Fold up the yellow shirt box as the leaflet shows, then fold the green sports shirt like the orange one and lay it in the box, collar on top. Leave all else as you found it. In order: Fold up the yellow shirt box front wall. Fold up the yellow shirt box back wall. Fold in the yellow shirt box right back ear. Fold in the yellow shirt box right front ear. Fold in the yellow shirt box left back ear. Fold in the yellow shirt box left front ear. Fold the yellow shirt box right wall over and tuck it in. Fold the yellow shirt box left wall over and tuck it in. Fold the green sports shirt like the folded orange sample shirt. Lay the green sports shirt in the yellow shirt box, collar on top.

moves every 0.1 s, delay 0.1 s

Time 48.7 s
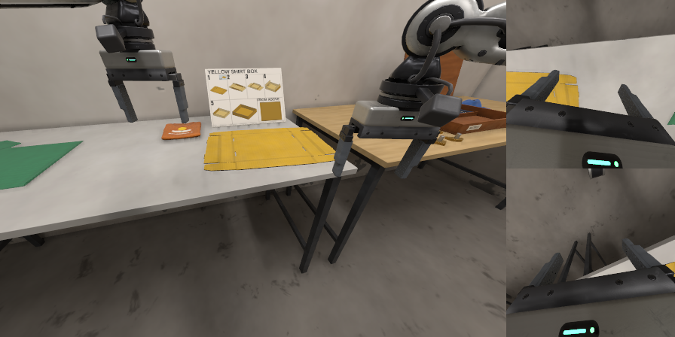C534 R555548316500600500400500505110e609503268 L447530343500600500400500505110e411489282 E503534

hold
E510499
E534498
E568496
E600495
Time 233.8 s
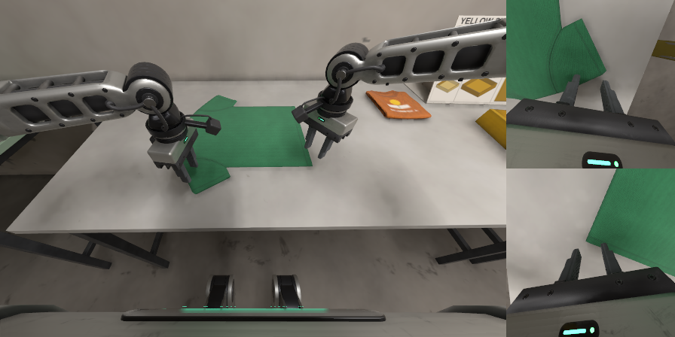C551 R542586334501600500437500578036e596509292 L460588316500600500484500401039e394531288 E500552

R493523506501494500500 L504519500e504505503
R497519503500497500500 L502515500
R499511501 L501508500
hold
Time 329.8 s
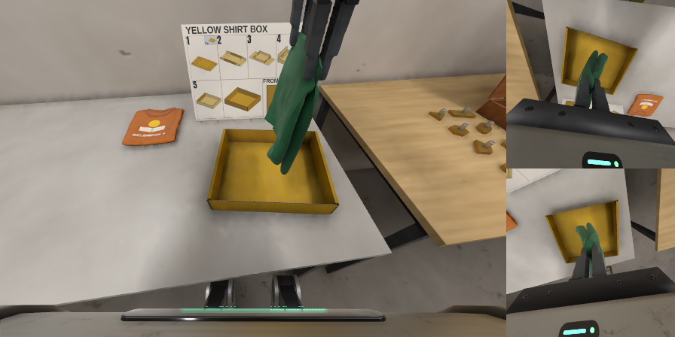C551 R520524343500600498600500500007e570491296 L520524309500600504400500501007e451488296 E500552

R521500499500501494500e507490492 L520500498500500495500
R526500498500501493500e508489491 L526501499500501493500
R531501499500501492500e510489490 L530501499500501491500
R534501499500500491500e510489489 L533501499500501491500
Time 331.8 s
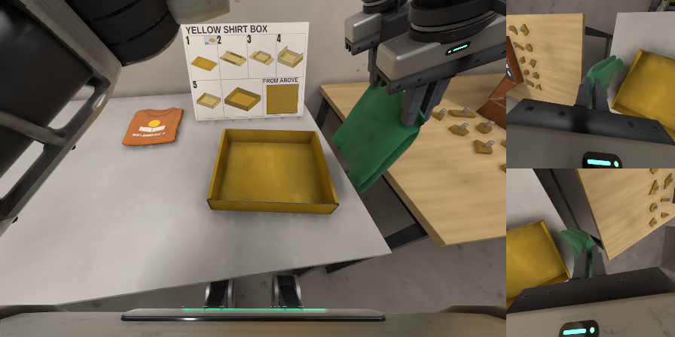C551 R566541341542591497591458497007e589488287 L565541307542591502409542504007e471503298 E500552

L499504500
hold
R500500500
hold
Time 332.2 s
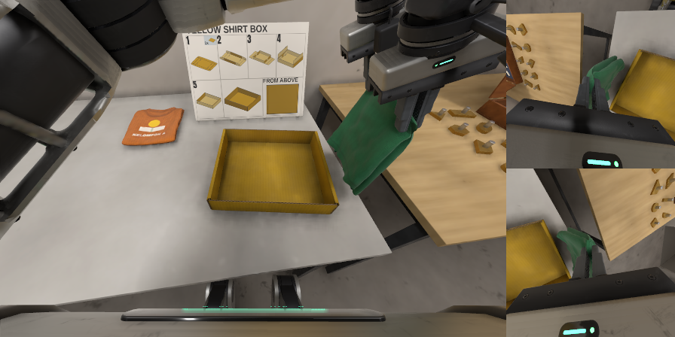C551 R566543341542590497590457497007e589488287 L564543307542591502409542504007e470504299 E500552

hold
hold
hold
L500500499
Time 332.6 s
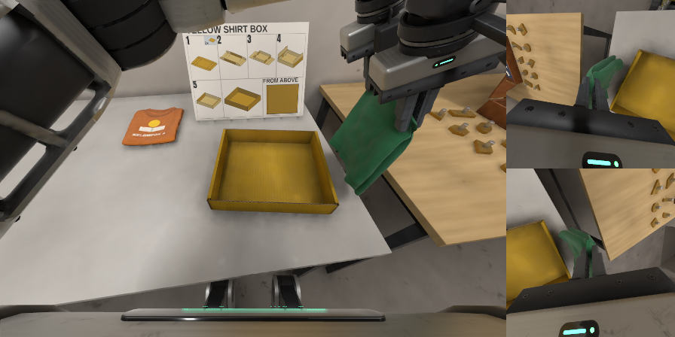C551 R566543341542591497590458497007e589488287 L564543307542591502409542504007e470504299 E500552

hold
hold
hold
hold
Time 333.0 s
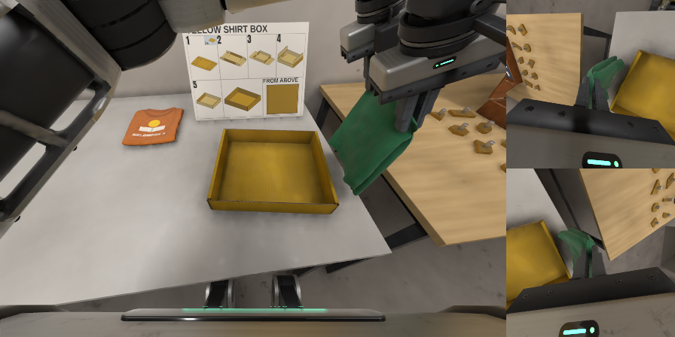C551 R566543341542591497590458497007e589488287 L564543307542591502409542504007e470504299 E500552

hold
hold
hold
hold
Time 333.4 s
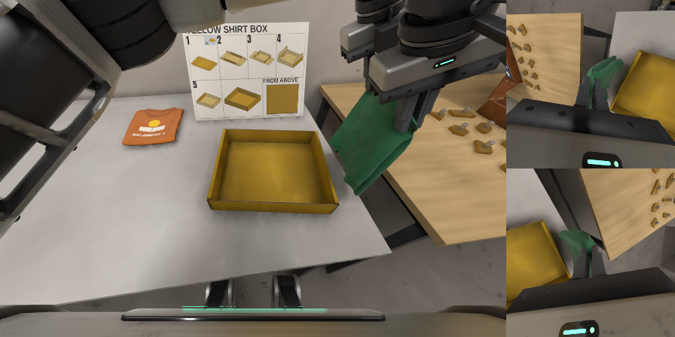C551 R566543341542591497590458497007e589488287 L564543307542591502409542504007e470504299 E500552

hold
hold
R496502500 L497501500
R493504500 L493504500
R488506501 L488507500
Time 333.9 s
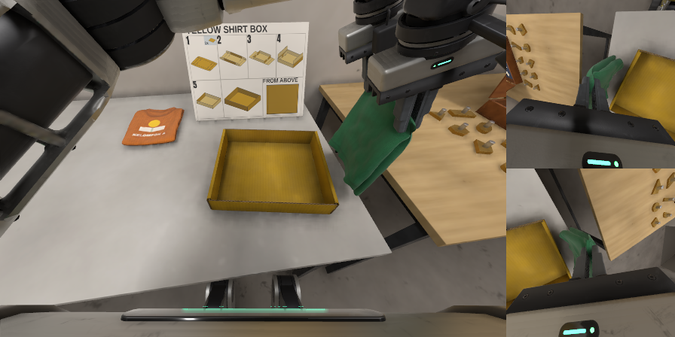C551 R565544341542591497590458497007e588489287 L563544307542591502409542504007e469504299 E500552

R485508501 L485508501
R481510501 L482510501
R479512501 L479512501
R478513501 L477512500
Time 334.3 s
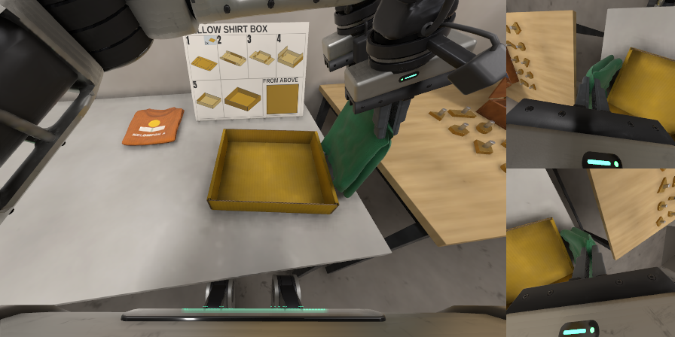C551 R557548341542590497590457497007e584490290 L556548307542591502409542504007e463505302 E500552

R477513501 L477512500
R476513501 L476513501e476502504
R475513501 L475514501
R475513501 L475513501
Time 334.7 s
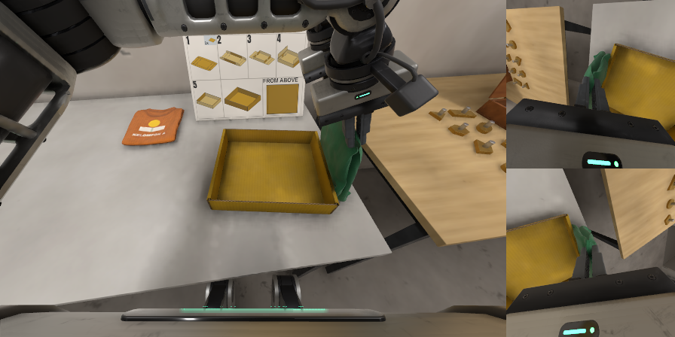C551 R547554341543590497590457497007e577492294 L546554308543590502410542504007e452507305 E500552

R475514501 L475514501
R475515500 L475515501
R475515500 L475515501
R475515501500500501500 L475515500500500501500
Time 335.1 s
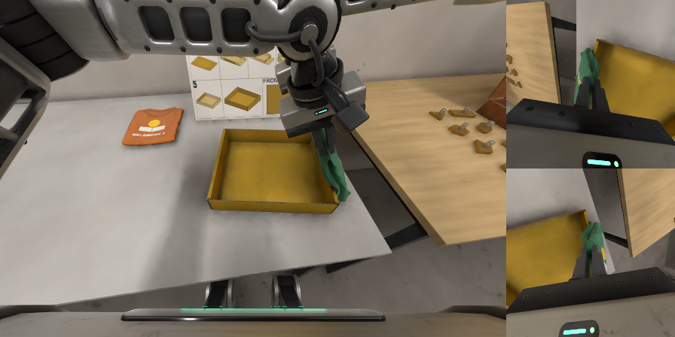C551 R536560342543590497590457497007e569495299 L535560308543590502410542504007e441510306 E500552

R476515501 L476515500
R477514501500500501500 L477514501500500501500
R477514501500500501500 L477514501500500502500
R480512501501500501500 L480512501
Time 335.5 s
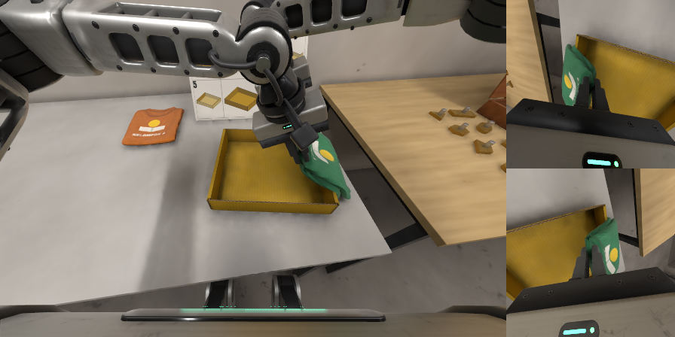C551 R526566342541591497591459497007e560499302 L524566309541591502409541504007e431513305 E500552

R484509501501500501500 L484509500
R491505500500500501500 L491505500500500501500
Re497499500 L497502500
hold
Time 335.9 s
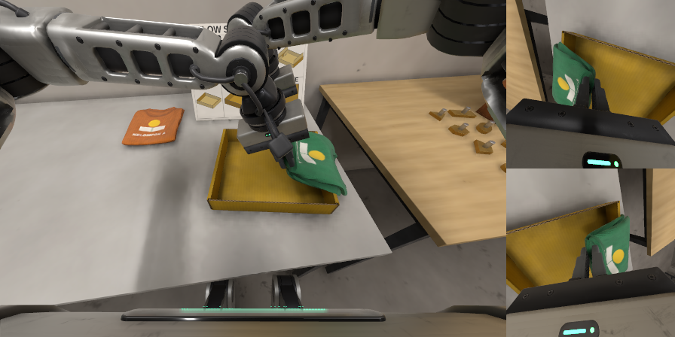C551 R520570342540592497592460497007e555502303 L519570309540592502408540504007e425515304 E500552

hold
R500500500
hold
hold
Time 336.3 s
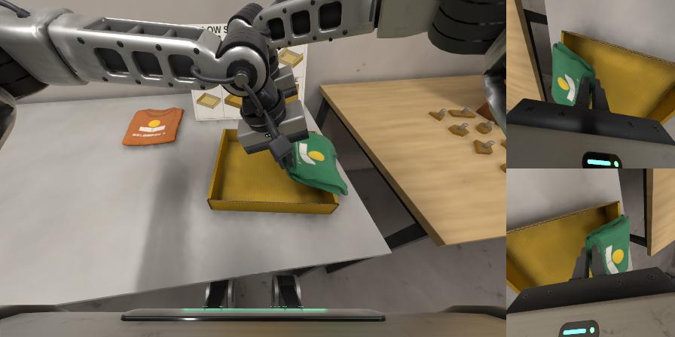C551 R520570342540592497592460497007e555502303 L519570309540592502408539504007e425515304 E500552

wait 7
R496502501 L496502501
R492504501 L491504501
R486507501 L486507501
R483509501500500501500 L484509500
